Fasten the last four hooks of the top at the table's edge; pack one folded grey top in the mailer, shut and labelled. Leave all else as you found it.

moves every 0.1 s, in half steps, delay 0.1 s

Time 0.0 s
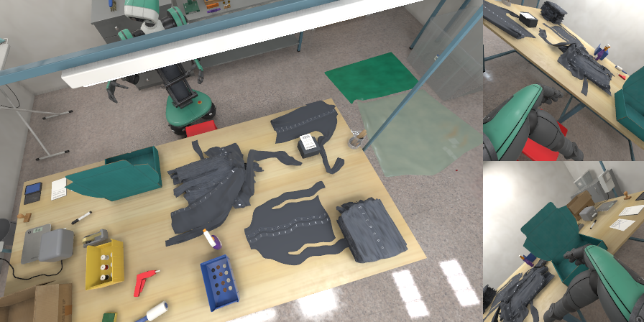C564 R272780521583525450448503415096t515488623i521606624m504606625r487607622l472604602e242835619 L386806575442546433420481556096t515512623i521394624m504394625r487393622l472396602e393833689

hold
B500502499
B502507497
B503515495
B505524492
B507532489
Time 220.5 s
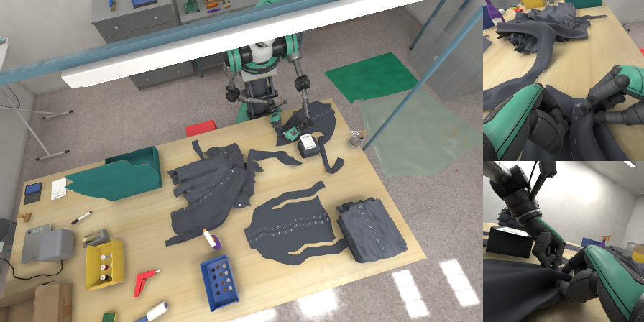C564 R547859483533571437485438423000t516539623i516555625m507545562r490543556l478542551e458849568 L553861474474589539575493566000t521456580i518455624m506457575r490460566l478461560e588814552

R501506494520488522500 Li499494502
R501504496 Li499494502
R500502498505498505500
Li499493502
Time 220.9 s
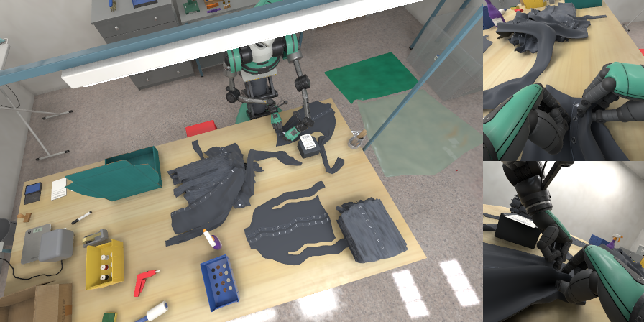C564 R547860482528580447497445416000t516539623i516555625m507545562r490543556l478542551e458848565 L554861474474589538575493566000t521456580i517454624m506457575r490460566l478461560e588814552

hold
hold
Li498493502
Li498492502
R500502498
hold
Li498491502
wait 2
R504500499 Li498490503
hold
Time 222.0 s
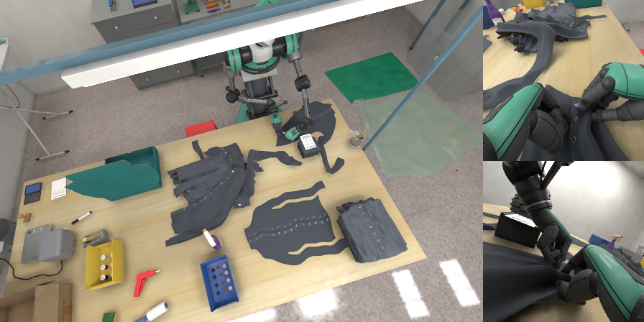C564 R547860482527580447497446416000t516539623i516555625m507545562r490543556l478542551e458848565 L554861474474589539575493566000t521456580i517454624m506457575r490460566l478461560e588814552

R506502501506498501500e498494484
R504502499511496502500e494492477
R502502500
R500502500504498501500
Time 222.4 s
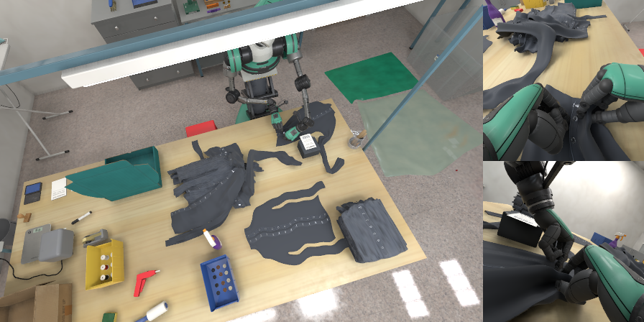C564 R548860482528583451499449414000t516539623i516555625m507545562r490543556l478542551e458847562 L554861474474589539575493566000t521456580i517453624m506457575r490460566l478461560e588814552

Li498490503
hold
hold
L500502500
L500498500
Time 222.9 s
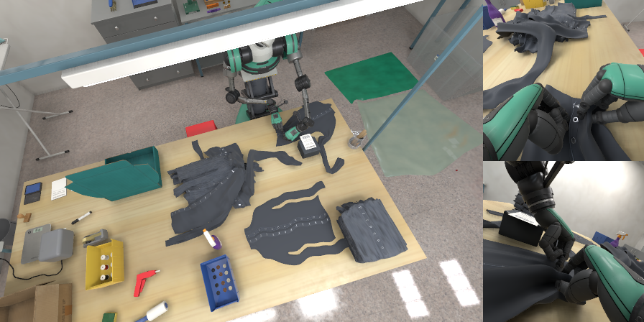C564 R548860482528583452499450413000t516539623i516555625m507545562r490543556l478542551e458847562 L554861474474589539575493566000t521456580i517452624m506457575r490460566l478461560e588814552

L501496496
L502500491
L500506492i499496501
L501512496i499498500
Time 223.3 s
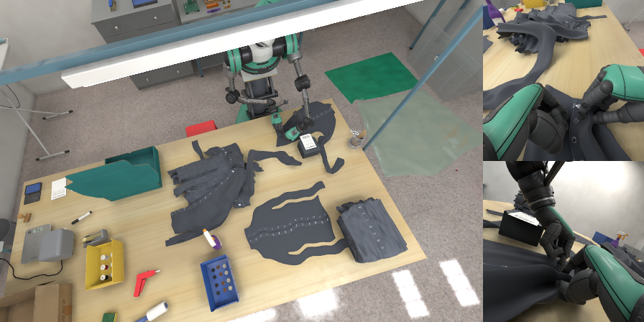C564 R548860482528583452499450413000t516539623i516555625m507545562r490543556l478542551e458847562 L554860473474589539575493566000t521456580i516446626m506457575r490460566l478461560e588813551

L502512500i499499500
Li499498500
Li500500501
hold
L502510501
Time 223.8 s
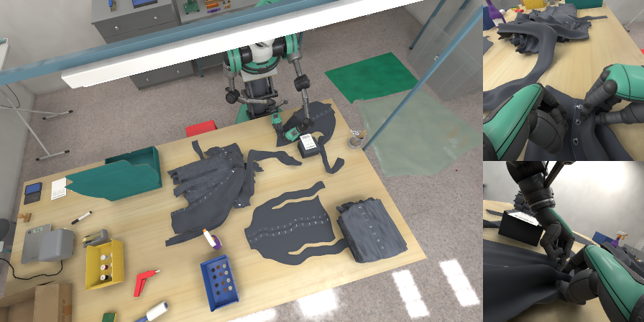C564 R548860482528583452499450413000t516539623i516555625m507545562r490543556l478542551e458847562 L554861472474589538575494566000t521456580i517449625m506457575r490460566l478461560e587812550

Li500502500
Li500502499
R502500500496502501500 Li500502499
R502496500489508498500
R502496500487512499500 Li500501500
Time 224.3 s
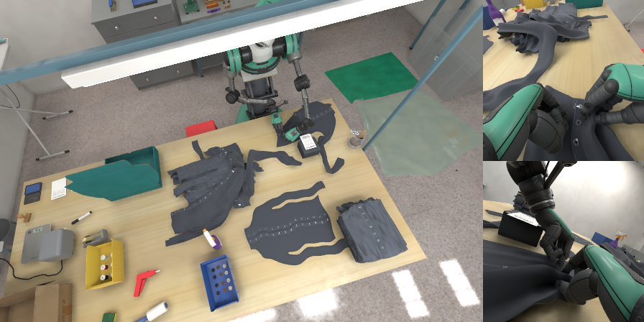C564 R548860482527582450499448414000t516539623i516555625m507545562r490543556l478542551e458847562 L554861472474589538575493566000t521456580i517453624m506457575r490460566l478461560e587812550

R503498495493516498500 Li500501499
R504502493502512500500 Li500503499
R502504491511506502500
R501504494513500501500 Li500502499
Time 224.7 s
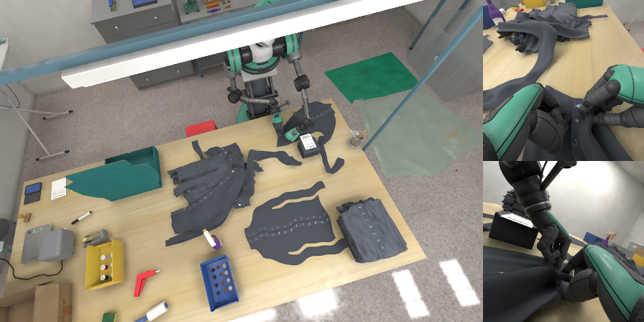C564 R548860481523580445491446416000t516539623i516555625m507545562r490543556l478542551e462848563 L554861472474589539575493566000t521456580i518456623m506457575r490460566l478461560e587812550

R499502496508498500500 Li500502499
Li500502499
hold
Li500502499
hold
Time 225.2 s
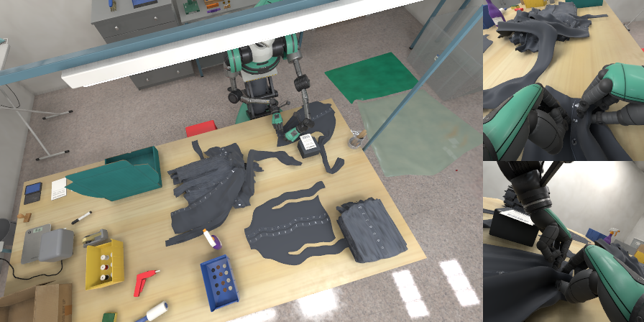C564 R548860481523583449492450414000t516539623i516555625m507545562r490543556l478542551e463847563 L554862473474589539575493566000t521456580i519459621m506457575r490460566l478461560e587812550

L500494500
L501486498
L502480493i500501500
L502480491i499495503
Li499493504
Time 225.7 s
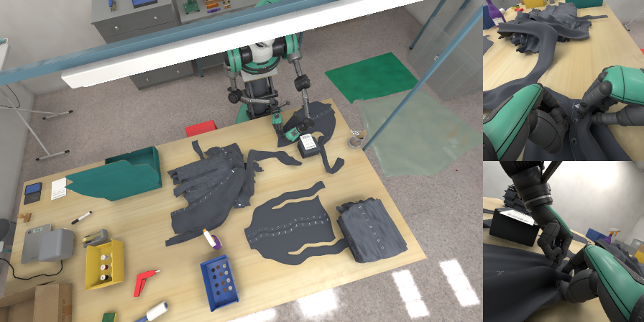C564 R548860481523583449492450414000t516539623i516555625m507545562r490543556l478542551e463847563 L554860472475589539575493566000t521456580i519460621m506457575r490460566l478461560e587811550

L500494498i499493503
hold
hold
hold
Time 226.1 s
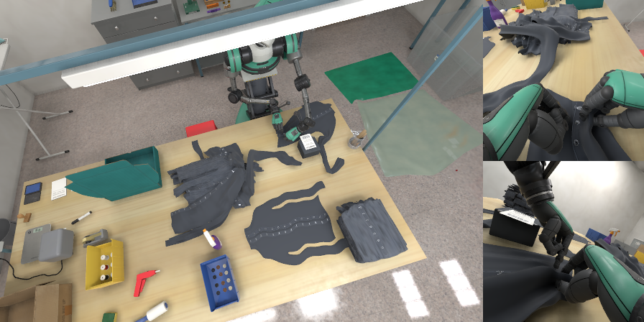C564 R548860481523583449492450414000t516539623i516555625m507545562r490543556l478542551e463847563 L554858471475589539575493566000t521456580i518453624m506457575r490460566l478461560e587810549

R499496502490504492500 L502502500
R497494505479508482500 L503504497
R498494507472510480500 L503504497
R498494507471510480500e493504512 L503502497
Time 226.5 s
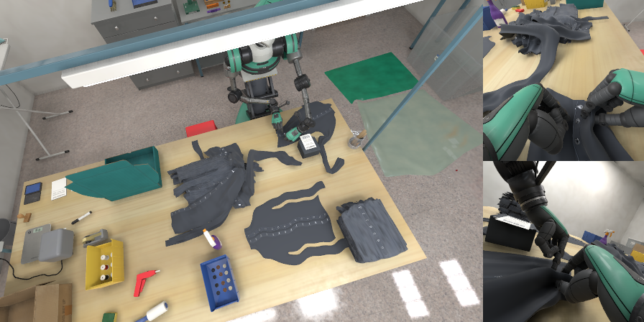C564 R548859481527577442485443419000t515539623i516555625m507545562r490543556l478542551e462848564 L555859471474589539575493566000t521456580i517452625m506457575r490460566l478461560e586809549

R499494506469512483500 L504502499
R499494506471512484500 L504502499
R501496506481508490500
L502500500
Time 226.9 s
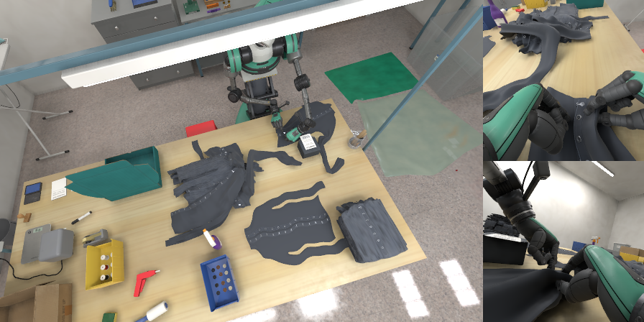C564 R548857482530560426472431433000t515539623i516555625m507545562r490543556l478542551e462849567 L556859471474589539575493566000t521456580i517452625m506457575r490460566l478461560e586808548

hold
hold
hold
L498504500
L498508499
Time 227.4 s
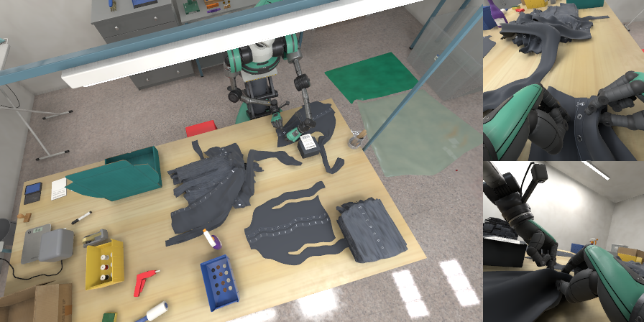C564 R548857482530559425472430434000t515539623i516555625m507545562r490543556l478542551e462849567 L556859471474589539575493566000t521456580i517452625m506457575r490460566l478461560e586808548

L498512499
L498510500
L497508505
L496506509
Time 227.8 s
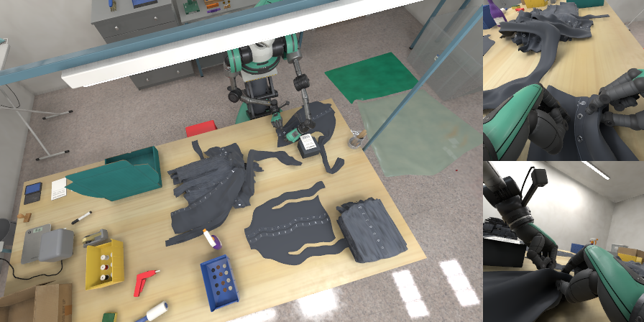C564 R548857482530559425472430434000t515539623i516555625m507545562r490543556l478542551e462849567 L555861470474589539575493566000t521456580i518453624m506457575r490460566l478461560e585807548

L498504509
L499504506502500500500
hold
Li499498500
hold
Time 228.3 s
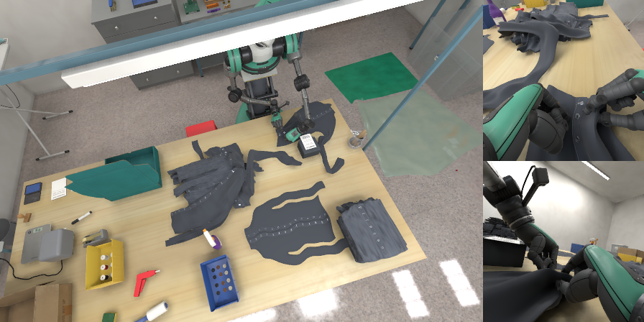C564 R548857482530559425472430434000t515539623i516555625m507545562r490543556l478542551e462849567 L555861471474589539575493566000t521456580i518453624m506457575r490460566l478461560e586809549

R500500498501500504500
R501504496503498512500 Li499497501
R503506495507496519500
R503506497513494521500 Li499496501
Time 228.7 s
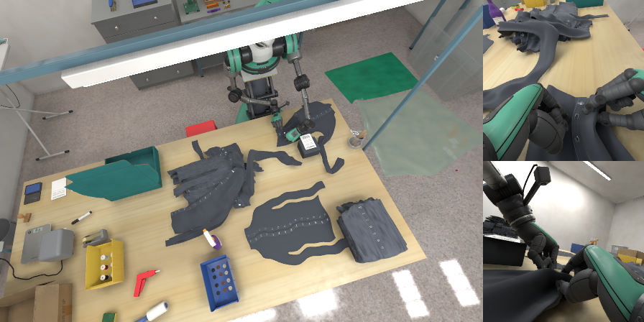C564 R548858481528560425474430434000t515539623i516555625m507545562r490543556l478542551e462849567 L555861471474588539575493566000t521456580i517454624m506457575r490460566l478461560e586809549

R503504495521494518500
R501504496526492512500
R501504496529492507500 Li499496501
R499502496529492507500e500494482 Li499495501
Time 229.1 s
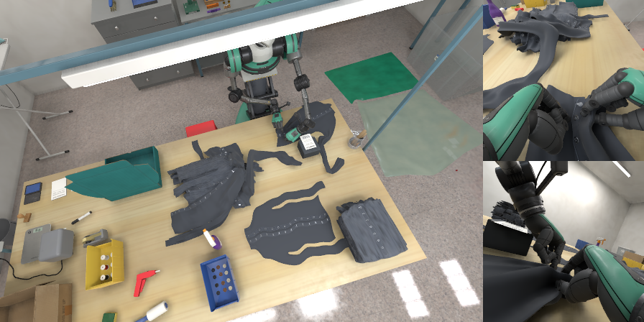C564 R548859481523572435486436424000t516539623i516555625m507545562r490543556l478542551e463848566 L555861471474588539575493566000t521456580i517453624m506457575r490460566l478461560e586809549

R501500496524494504500
R500500498513496503500e495492481
Li498494502
hold
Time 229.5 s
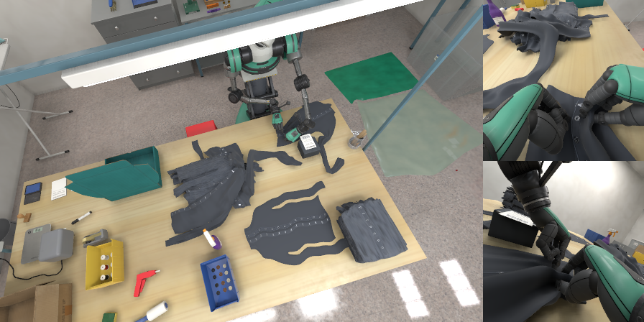C564 R548860481523582448491449415000t516539623i516555625m507545562r490543556l478542551e463847563 L555861471474588539575493566000t521456580i517453624m506457575r490460566l478461560e586809549

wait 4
Li499495501
hold
hold
Li498494502
hold
hold
hold
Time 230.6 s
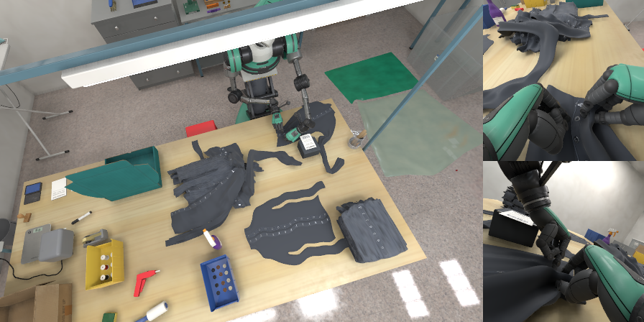C564 R548860481523582448491449415000t516539623i516555625m507545562r490543556l478542551e462847562 L555861471474588539575493566000t521456580i517452625m506457575r490460566l478461560e586809549

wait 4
Li499495501
hold
hold
Li498493502
hold
hold
hold
Li499495501
hold
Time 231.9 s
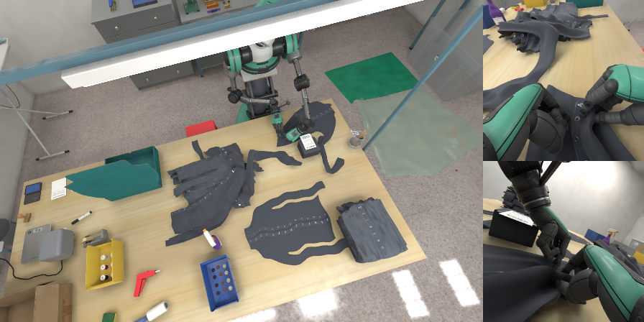C564 R548860481523582448491449415000t516539623i516555625m507545562r490543556l478542551e462847562 L555861471474588539575493566000t521456580i517451625m506457575r490460566l478461560e586809549

hold
Li499498500
hold
Li499498501
hold
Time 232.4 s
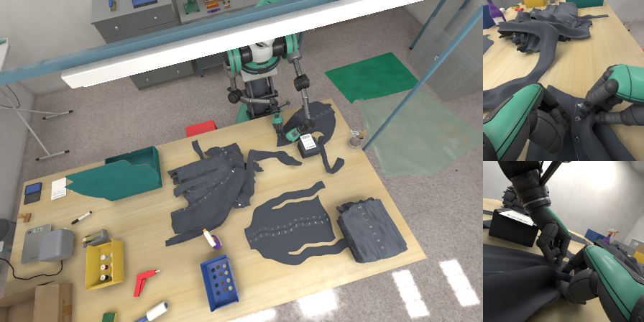C564 R548860481523582448491449415000t516539623i516555625m507545562r490543556l478542551e462847562 L555861471474588539575493566000t521456580i517451624m506457575r490460566l478461560e586809549

Li499499501
R500500500502500501500 Li499500500
R501500498507498504500 Li499498501
R501500498512498507500
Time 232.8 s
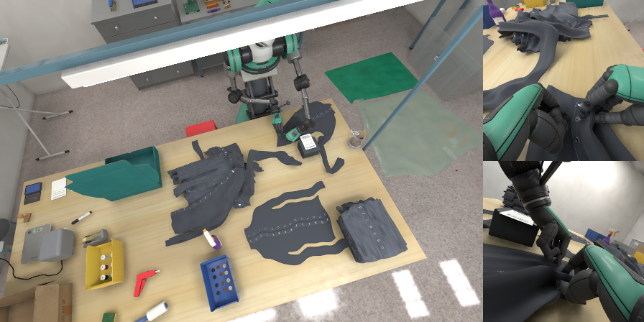C564 R548860481523583449491449414000t516539623i516555625m507545562r490543556l478542551e462847562 L555861471474588539575493566000t521456580i517452624m506457575r490460566l478461560e586809549

R501500498515496511500e507492480
R501500498515496511500e504490474
R501500498515496509500e503488470
R501500498512498507500
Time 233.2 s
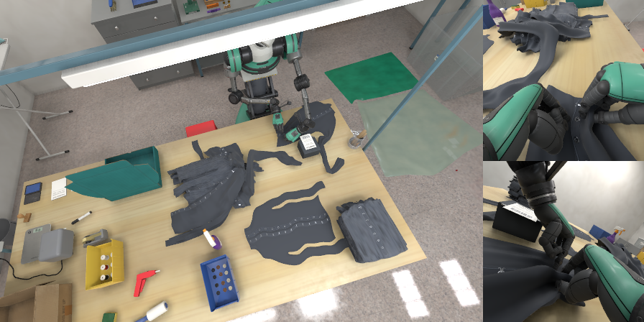C564 R548860481519588456496456410000t516539623i516555625m507545562r490543556l478542551e464846559 L555861471474589539575493566000t521456580i517452625m506457575r490460566l478461560e586809549

R502500500507498504500
hold
hold
L500496502
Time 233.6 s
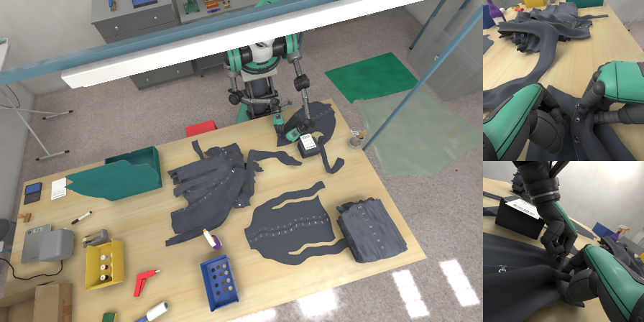C564 R548860481517591461498461408000t516539623i516555625m507545562r490543556l478542551e464845556 L555861471474588539575493566000t521456580i517452625m506457575r490460566l478461560e586809549

L503486503
L504480507498500499500
L505480511i500501500
L504490517i500502499
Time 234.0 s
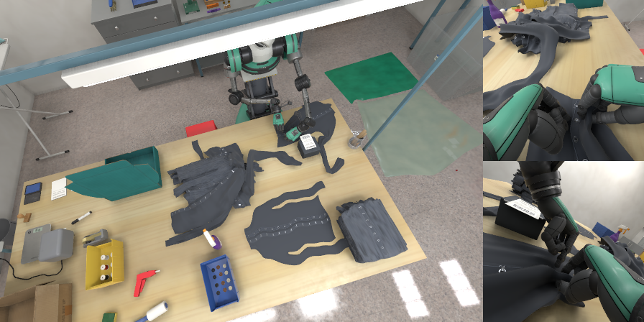C564 R548860481517591462498461408000t516539623i516555625m507545562r490543556l478542551e464845556 L555858472475589538575493566000t521456580i517450625m506457575r490460566l478461560e587811550

L505500519
L501508514
L499512506
L498514500i500498501
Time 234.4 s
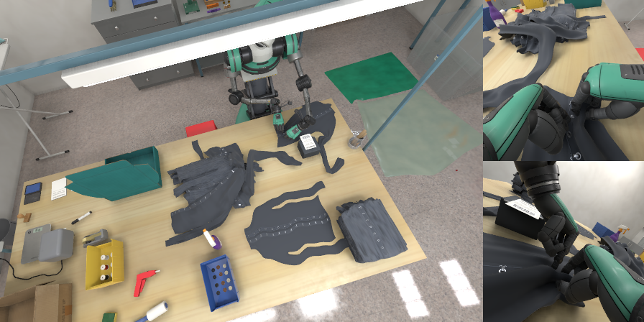C564 R548860481517591461498461408000t516539623i516555625m507545562r490543556l478542551e464845556 L556858475475589538575493566000t521456580i518454624m506457575r490460566l478461560e591815554

L500512500
L500506500498500500500
hold
hold
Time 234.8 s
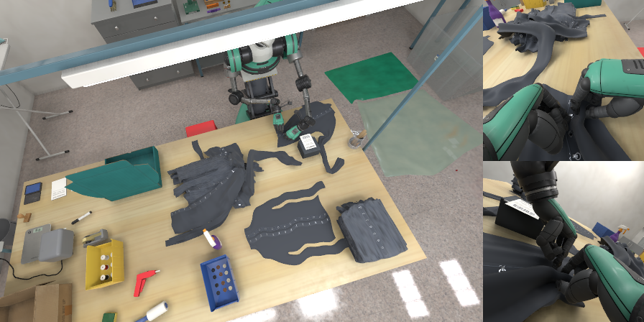C564 R548860481517591461498461408000t516539623i516555625m507545562r490543556l478542551e464845556 L556860475475589537575493566000t521456580i518453624m506457575r490460566l478461560e590815554

Li499498501
hold
R498500500
R499500504498498499500 L499500502i499497501
R498502507495496495500 L499494502
R496500507492494494500 L500488502
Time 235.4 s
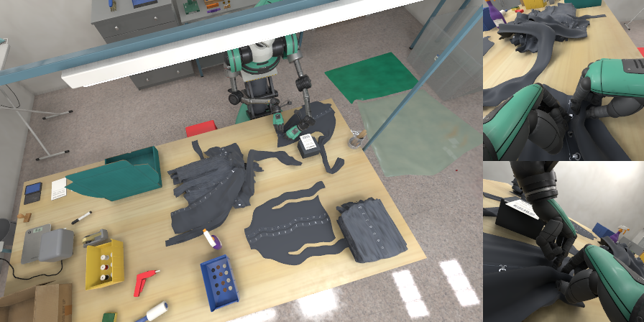C564 R548860481518590461499460408000t516539623i516555625m507545562r490543556l478542551e464845557 L556860475475589537575494566000t521456580i517452624m506457575r490460566l478461560e591816554

R493500506490492492500e468502504 L501486496
R496500507487492491500e466502504 L502488489i500501500
R496500507487492491500 L501492485
R496498507487494491500 L500496484
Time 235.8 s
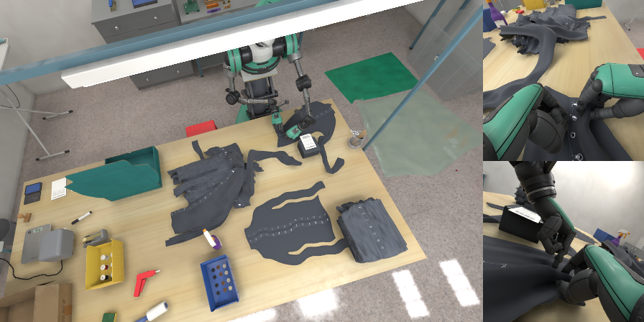C564 R548860482525586455500453411000t516539623i516555625m507545562r490543556l478542551e458845558 L556858474475589537575493566000t521456580i517451625m506457575r490460566l478461560e591815553

R496498507490494494500 L501498485
hold
hold
L500500500
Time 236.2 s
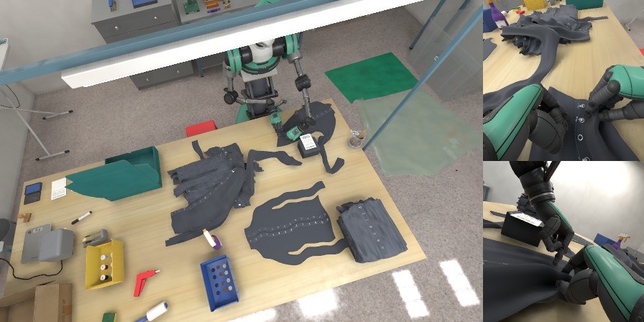C564 R547860483529583452502449414000t516539623i516555625m507545562r490543556l478542551e454846559 L556858472475589537575494566000t521456580i517452625m506457575r490460566l478461560e588811551

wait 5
R500498502
hold
hold
hold
L494510501502500500500
L490518500504500501500
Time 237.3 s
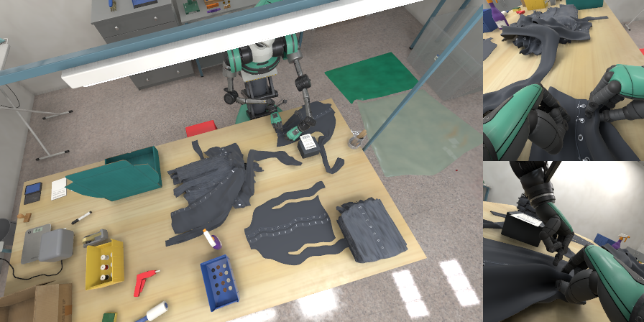C564 R547860483529583452502449414000t516539623i516555625m507545562r490543556l478542551e454846559 L556858472475589537575494566000t521456580i517452625m506457575r490460566l478461560e588811551

L490520500
R500498500498500499500 L494516499
R499496502494500493500
R496496507490502486500
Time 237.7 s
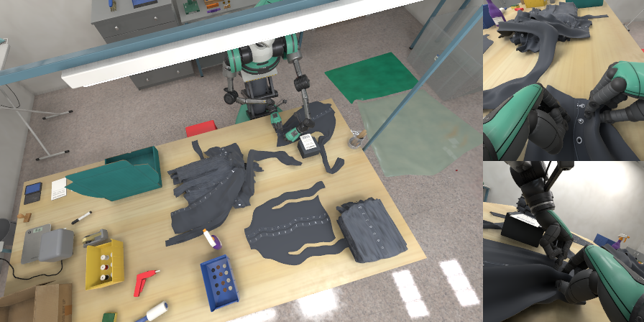C564 R547859483529582451501448415000t516539623i516555625m507545562r490543556l478542551e454846559 L554861472474588539575493566000t521456580i517454624m506457575r490460566l478461560e586811550

R494494508489502482500
R496494507490502484500
R497496505493500489500 Li500497501
hold
